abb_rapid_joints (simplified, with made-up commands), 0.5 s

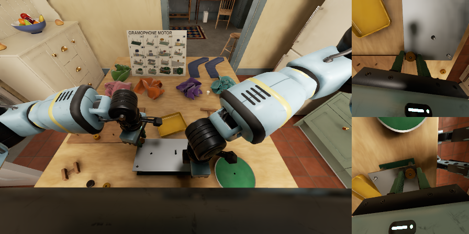R joints 131 17 -119 132 86 -62 -160, 299 -66 91, 0 -1 -100, -100 -3 0, 34. L joints 99 40 -86 122 -103 91 159, 399 144 91, 1 1 -100, -98 22 0, 33. Torso joints 432. Base. Head 0 52. Camera 175 0 535, 62 0 -79, 0 -100 0
T_ROB_R: MoveAbsJ [130.7,17.0,-119.0,132.4,86.5,-62.2,-159.7], v10, fine, tool0;
T_ROB_R: g_MoveTo 33.6;
T_ROB_L: MoveAbsJ [99.4,39.8,-86.3,121.7,-102.7,91.4,158.8], v10, fine, tool0;
T_ROB_L: g_MoveTo 32.5;
Set_torso [432.2];
Set_base [0.0,0.0,0.0];
Set_head [0.1,52.0];

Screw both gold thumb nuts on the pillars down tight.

T_ROB_R: MoveAbsJ [130.8,16.8,-119.3,132.3,86.3,-61.9,-165.4], v10, fine, tool0;
T_ROB_R: g_MoveTo 0.0;
T_ROB_L: MoveAbsJ [99.2,39.8,-86.3,121.9,-103.2,91.5,164.9], v10, fine, tool0;
T_ROB_L: g_MoveTo 0.0;
Set_base [0.2,0.1,0.0];
Set_head [0.1,51.9];
